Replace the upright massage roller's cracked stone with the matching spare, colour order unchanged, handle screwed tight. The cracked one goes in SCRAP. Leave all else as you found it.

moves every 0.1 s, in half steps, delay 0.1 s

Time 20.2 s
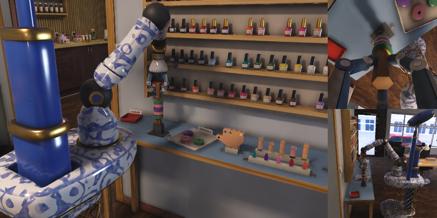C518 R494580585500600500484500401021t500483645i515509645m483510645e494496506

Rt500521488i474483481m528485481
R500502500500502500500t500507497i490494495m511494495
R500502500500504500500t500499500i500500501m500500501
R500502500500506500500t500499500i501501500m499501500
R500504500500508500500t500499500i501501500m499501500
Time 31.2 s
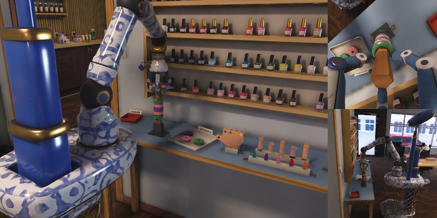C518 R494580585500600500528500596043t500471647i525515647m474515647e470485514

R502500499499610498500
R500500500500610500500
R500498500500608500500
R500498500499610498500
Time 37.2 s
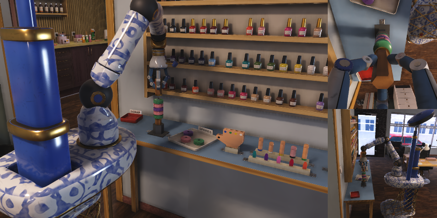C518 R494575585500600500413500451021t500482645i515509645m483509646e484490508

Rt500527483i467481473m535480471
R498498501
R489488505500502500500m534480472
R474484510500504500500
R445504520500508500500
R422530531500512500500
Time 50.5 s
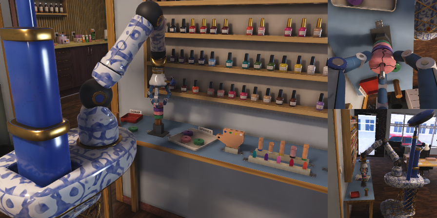C518 R494596585500600500406500466044t500470647i526515647m474515647e488494514

Rt500515494
R500496500
R500482500
R500464500e496490486
R500440500
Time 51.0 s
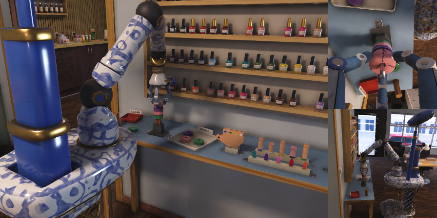C518 R494595585500600500406500466043t500471646i525515646m474515646e488494513

R496424502
R476426504
R453440512
R430470525
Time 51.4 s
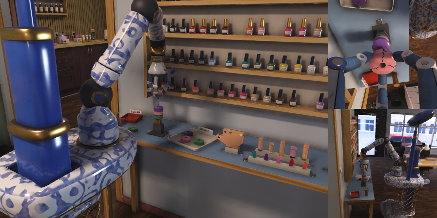C518 R492581585500600500406500466043t500471646i525515646m474515646e483490509

R413500536
R410520549
R415530555
R426538564
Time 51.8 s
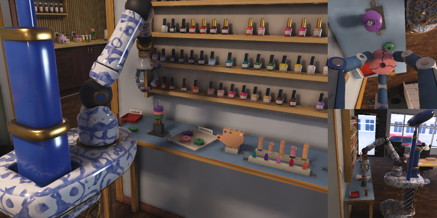C518 R475579592500600500406500466043t500471646i525515646m474515646e479489516

R433540571
R445544577
R453546582502498499500
R464548586
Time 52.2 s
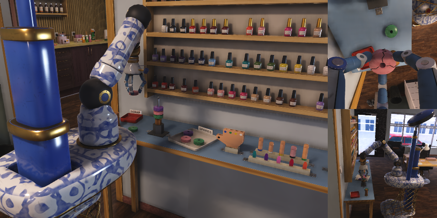C518 R459589609500600499406500466043t500471646i525515646m474515646e476502537

R474550588502500499500
R484554588
R493558587
R500568574
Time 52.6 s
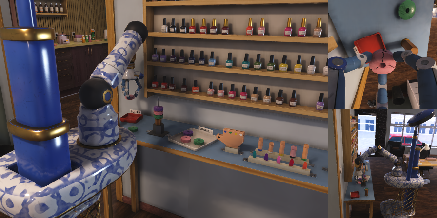C518 R454599625500600499406500466043t500471646i525515646m474515646e472514550

R506574557
R508562532
R505546511
R503522501
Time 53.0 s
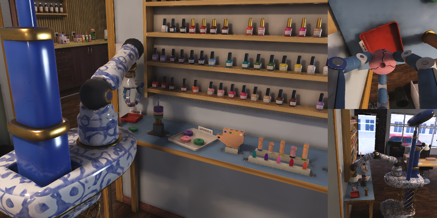C518 R454614638500600499406500466043t500471646i525515646m474515646e468531561

hold
hold
R502498499
hold
hold
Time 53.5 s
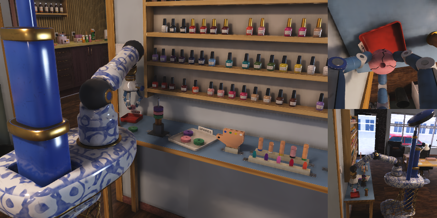C518 R454616638500600500406500466043t500471646i525515646m474515646e468532561

R502510495
R505524491
R505538491
R504546494m519487491
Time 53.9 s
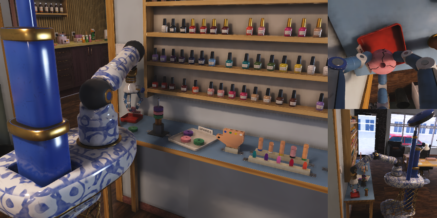C518 R455620637500600500406500466043t500471646i525515646m474515646e469532561

R502548495e509524505
R501544497e507526506
R500532500
R500520500
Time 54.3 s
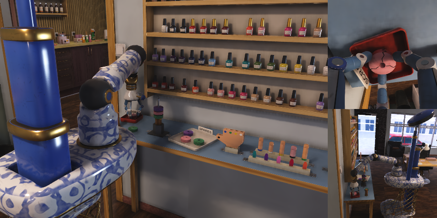C518 R455630636500600500406500466043t500471646i525515646m474514646e470537562

R500508500
R500502500
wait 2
Rt500508497i490494496m510494496
R500498500t500501500i499500500m501500500
Rt500499500i501500500m499500500
R500494500t500499500i501501500m499501500
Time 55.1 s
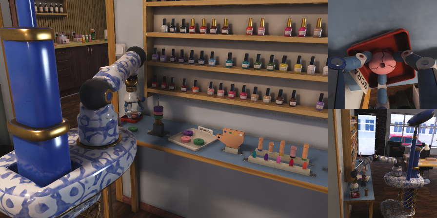C518 R455631636500600500406500466044t500470646i525515646m473515646e470538562

R499480498t500498500i501501500m499501500
R500462489t500498500i502501500m498501500
R498444461t500497500i503501500
R498434433500498500500i503501500m498501500
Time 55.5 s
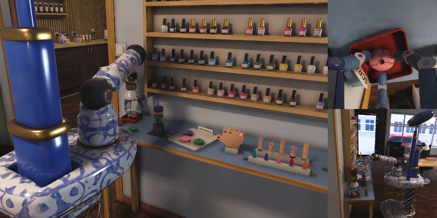C518 R455627635500600500406500466049t500468647i527516647m472516646e470535561

R505434412
R510438406498498501500m499501500
R514440404
R520442403
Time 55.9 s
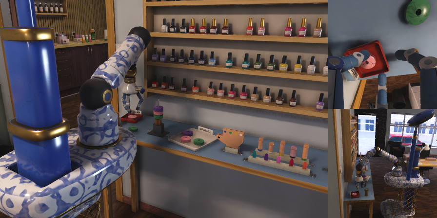C518 R456614619500600501406501465053t500465647i530517647m470517647e476515548

R529442404498498501500
R535444406e517436411
R543446409
R552450411496498502500
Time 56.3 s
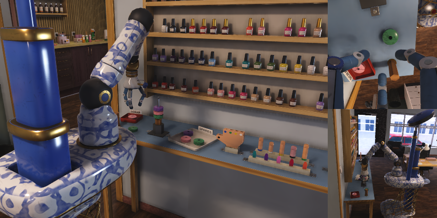C518 R461602599500600502407501464054t500465647i530517647m470517647e480498530

R559452417
R567454420
R574460425498498501500
R584466432
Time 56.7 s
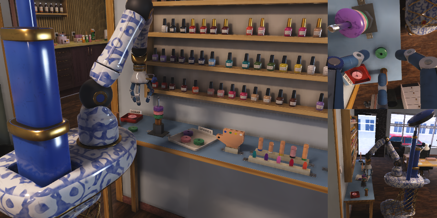C518 R474592581500600501407501463054t500465647i530517647m470517647e479488510

R591476440498498501500
R596486446
R602498454
R605514464497498499500
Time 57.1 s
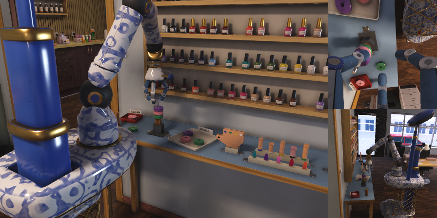C518 R493586568500600501408500462054t500465647i530517647m470517647e479484498

R600534475
R593554483499498498500
R578574489
R563590494
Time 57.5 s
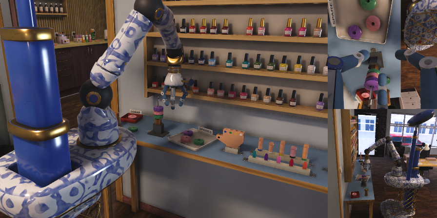C518 R514593562499600500408499460054t500465647i530517647m470517647e490490495

R542598501501498497500
R525598502
R512580501
R503556501500498500500
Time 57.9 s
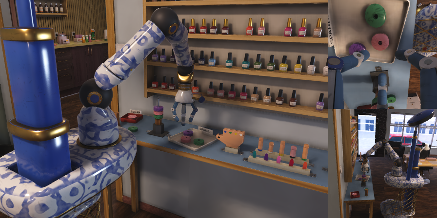C518 R525613561500600500408500460054t500465647i530517647m470517647e502502500

R500530500
hold
hold
hold
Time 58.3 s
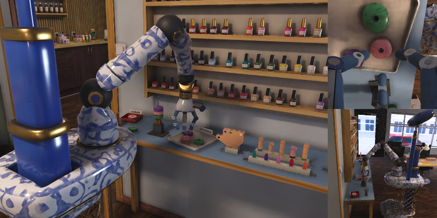C518 R525620561499600500409499459054t500465647i530517647m470517647e506506502

R506508499t500497500i503502500m498501500e507508497
R514520496t500494500i505503500m495503500e514516498
R511536495e517522503
R505546498
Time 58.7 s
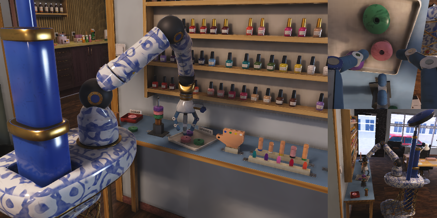C518 R527622561500600500409499459059t500463647i532519647m468518647e507507502

R502542499
R502528499
R499514498
hold
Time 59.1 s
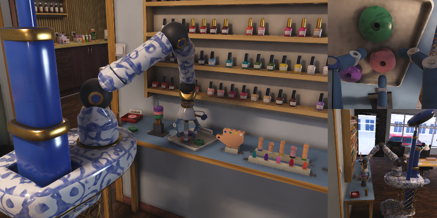C518 R527631561499600500409499459065t500460647i535520647m465520647e510512504

R500500500
hold
Rt500503500i498499500m502499500
Rt500508500i493496500m507496500
R500500500t500512500i490494500m510494500
Rt500512500i490494500m510494500
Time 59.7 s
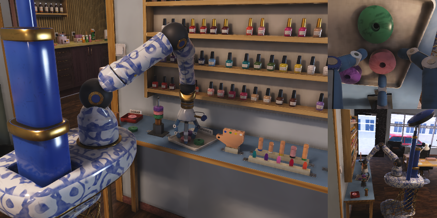C518 R527631561500600500409500459060t500463647i533519647m467519647e510512504

Rt500502500i498499500m501499500
Rt500504498i493496497m507496497
Rt500511496i485492494m515492494
Rt500516493i480488490m521488490
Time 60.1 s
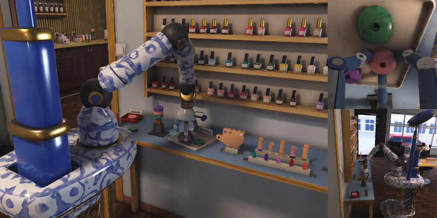C518 R527631561500600500409500459046t500470647i527515647m473516647e510512504

Rm520489491
Rt500515494i481489491
R500496500m519489492
R500482500
